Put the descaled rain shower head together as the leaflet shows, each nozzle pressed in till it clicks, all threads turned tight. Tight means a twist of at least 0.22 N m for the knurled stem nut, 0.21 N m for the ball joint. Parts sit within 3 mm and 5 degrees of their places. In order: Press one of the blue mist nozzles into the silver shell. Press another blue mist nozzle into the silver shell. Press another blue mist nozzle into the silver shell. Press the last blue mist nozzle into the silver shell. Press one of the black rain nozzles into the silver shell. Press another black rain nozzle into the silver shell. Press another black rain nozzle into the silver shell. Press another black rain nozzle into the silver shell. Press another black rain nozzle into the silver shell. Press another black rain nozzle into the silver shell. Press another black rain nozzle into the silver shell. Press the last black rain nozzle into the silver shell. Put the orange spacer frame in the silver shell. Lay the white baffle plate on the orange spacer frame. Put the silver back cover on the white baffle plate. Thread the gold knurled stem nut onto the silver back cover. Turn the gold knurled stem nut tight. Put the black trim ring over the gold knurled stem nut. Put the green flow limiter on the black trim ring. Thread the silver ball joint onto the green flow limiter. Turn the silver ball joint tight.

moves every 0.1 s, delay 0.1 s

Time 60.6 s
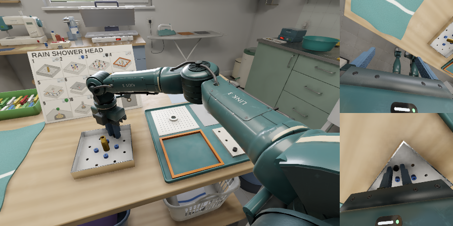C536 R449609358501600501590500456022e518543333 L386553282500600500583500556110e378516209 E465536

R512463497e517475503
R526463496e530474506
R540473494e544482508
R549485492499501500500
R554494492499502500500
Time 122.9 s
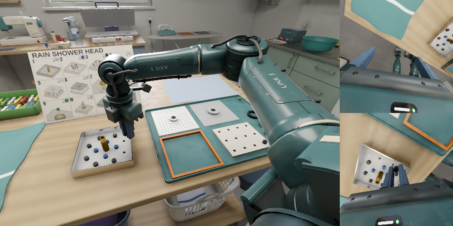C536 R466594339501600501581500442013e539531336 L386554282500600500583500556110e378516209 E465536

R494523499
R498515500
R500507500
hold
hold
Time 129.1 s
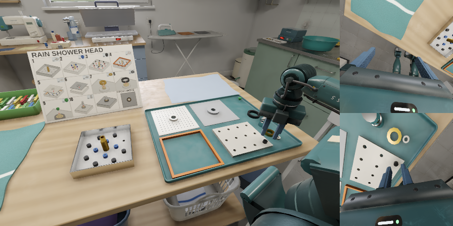C536 R586602345500600500586500449025e619553279 L386553282500600500583500556110e378516209 E465536

hold
hold
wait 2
R499508501
R499516501
R500517501
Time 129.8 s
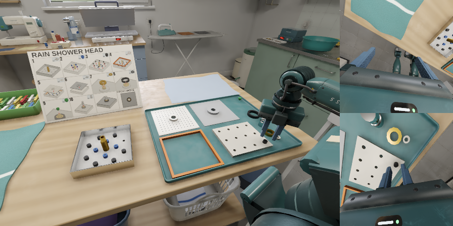C536 R586604345500600500586500449025e619553279 L386553282500600500583500556110e378516209 E465536

R500513500
R500507500
hold
hold
R500500500500500500475
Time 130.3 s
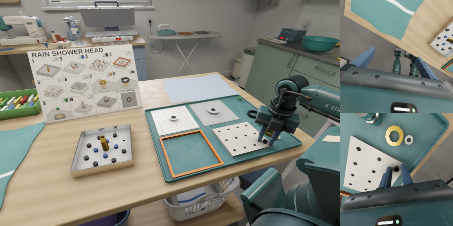C536 R586609345500600500586500449025e619553279 L386553282500600500583500556110e378516209 E465536

hold
hold
hold
R500498500e499504501
R500490500
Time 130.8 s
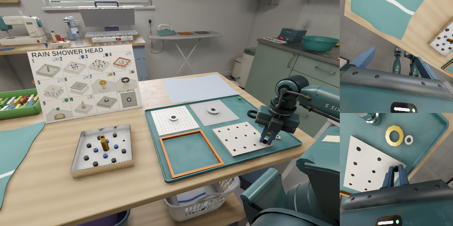C536 R586609345500600500586500449013e619553279 L386553282500600500583500556110e378516209 E465536

R499479500
R494467499
R486459500
R472463501
R458473502499501500500e491494529
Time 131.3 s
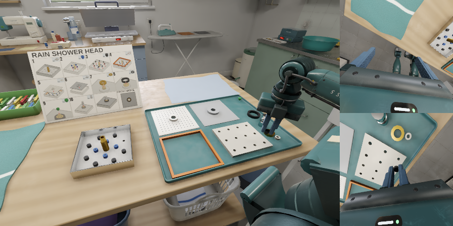C536 R582595346500600501586500448013e618552281 L386553282500600500583500556110e378516209 E465536

R448486502e489493532
R444496503500501501500e486491534
R443500503500501501500
R444501502500501501500
R443501502500501500500
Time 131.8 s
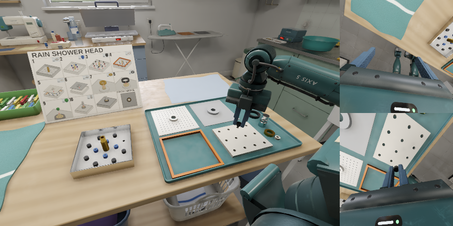C536 R555589347500600500585500447013e611548298 L386553282500600500583500556110e378516209 E465536

R443501502500501500500
R444501502500501501500
R444500502501501501500
R444500502501501501500
R444500502500501501500e459486530
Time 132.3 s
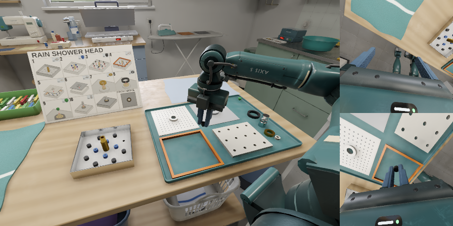C536 R526589348501600501584500445013e596540317 L386553282500600500583500556110e378516209 E465536

R444501502500501501500
R444500502
R444500501500501500500
R444500501
R444500501500501501500
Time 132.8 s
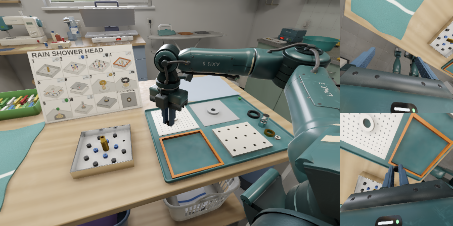C536 R497589350501600501582499443013e571535332 L386553282500600500583500556110e378516209 E465536

R445501501e447495510
R445502501501501501500e447494506
R445503502501501501500
R451512501500501500500
R459521501500501500500
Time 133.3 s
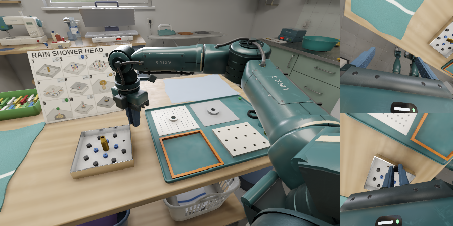C536 R469590351501600501581500442013e543532337 L386553282500600500583500556110e378516209 E465536

R473527501
R486527501
R495522501
R499515501
R500507501
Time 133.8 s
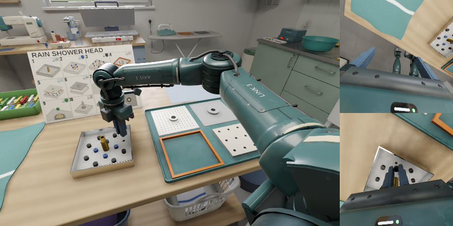C536 R458602352501600501581500442013e530538336 L386553282500600500583500556110e378516209 E465536

hold
hold
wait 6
R500506499
R500511499
R500514499
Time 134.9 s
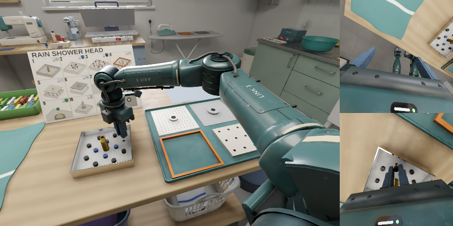C536 R458604352501600502581500442013e530540336 L386553282500600500583500556110e378516209 E465536

R500512500
R500511500
R500510499
R501512499
R501513499
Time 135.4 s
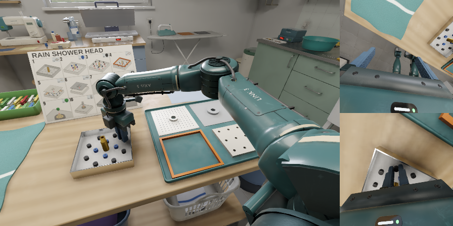C536 R458609352501600502581501441013e529542336 L386553282500600500583500556110e378516210 E465536

R501512499499500500500
R501508499
R501504499
R500499499
R500498499
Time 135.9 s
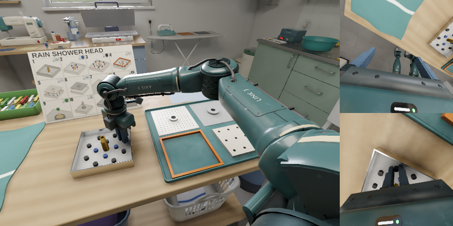C536 R458610352500600502581501441013e530543336 L386553282500600500583500556110e378516209 E465536

hold
R500498500
hold
hold
R500498500500500500510
R500498500500500500509
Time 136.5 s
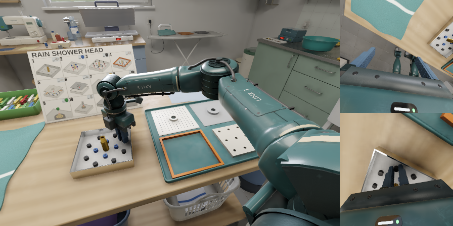C536 R458610352501600501581500441013e530542336 L386553282500600500583500556110e378516209 E465536

hold
hold
R500495500
R500486500
R502474500
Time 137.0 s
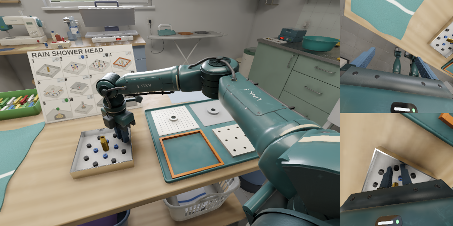C536 R458608352500600501581500442022e530542336 L386553282500600500583500556110e378516209 E465536

R506462500
R515459499500497500500
R525465498500492500500
R537478497500487500500
R545488496500484500500e545493500
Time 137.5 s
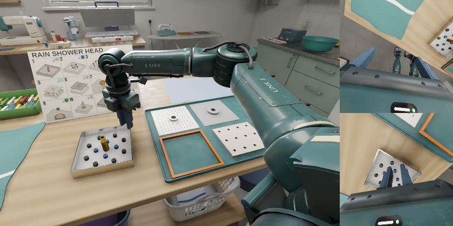C536 R466591351500600501585501448022e537534336 L386553282500600500583500556110e378516209 E465536

R551495495500482500500e551496497
R554499495500482499500
R555500496500482499500
R555501496500482499500
R555500495499482499500
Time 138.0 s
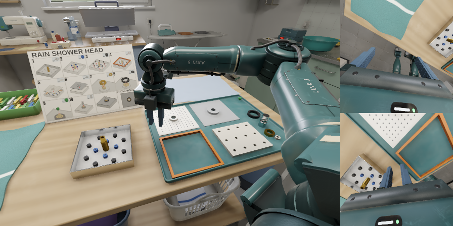C536 R493588348499600502597501477022e563533334 L386553282500600500583500556110e378516209 E465536

R555500495499482499500
R555500495500482499500
R555500495500482499500
R552500495499482499500
R545502496499483500500
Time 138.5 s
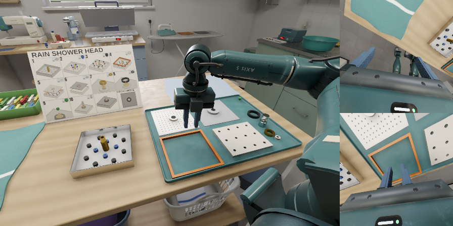C536 R521588344500600501600500509022e589538323 L386553282500600500583500556110e378516209 E465536

R536504497500486500500
R528506497500491499500
R520507498500495499500
R512508499
R505506500
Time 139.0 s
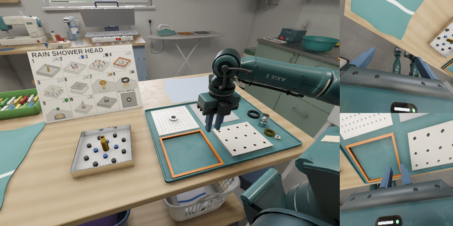C536 R536591343499600501596500528022e602543311 L386553282500600500583500556110e378516209 E465536

hold
R500501500
hold
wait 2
R500508501
R501517501
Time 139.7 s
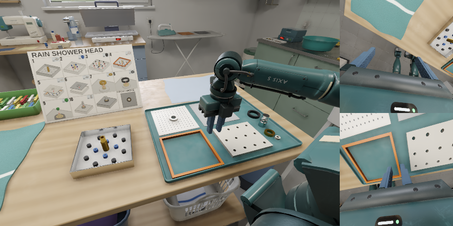C536 R537592343500600501596500527022e603543310 L386553282500600500583500556110e378516209 E465536

R502528502
R501533502
R501531501
R501526501
R500518500
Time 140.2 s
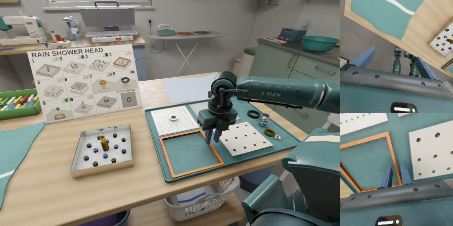C536 R537607343500600500596500527022e603545310 L386553282500600500583500556110e378516209 E465536

R500512500
R500505500500500500500
hold
hold
R500500500500500500478
hold
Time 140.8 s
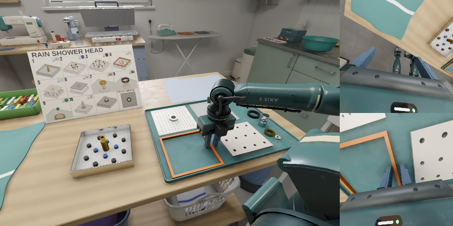C536 R537611343500600500596500527022e603545310 L386553282500600500583500556110e378516209 E465536

hold
hold
hold
hold
R500494500
R500484500
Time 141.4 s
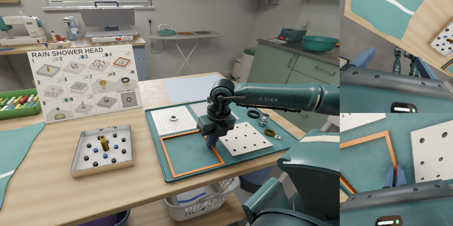C536 R537611343500600500596500527007e603545310 L386553282500600500583500556110e378516209 E465536

R500470500
R499457500
R492450500
R480451500500500499500e484488517
R465462501500500498500e471483528
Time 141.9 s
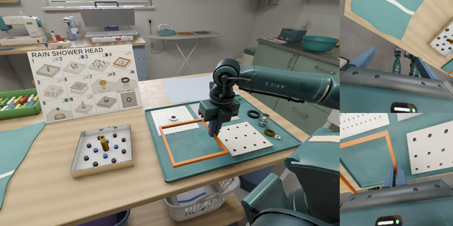C536 R536594343500600501596500527007e603544310 L386553282500600500583500556110e378516209 E465536

R453478501500501498500e460480534
R445491501501501497500
R443497501501501498500
R441500501501501498500
R442501501501501498500
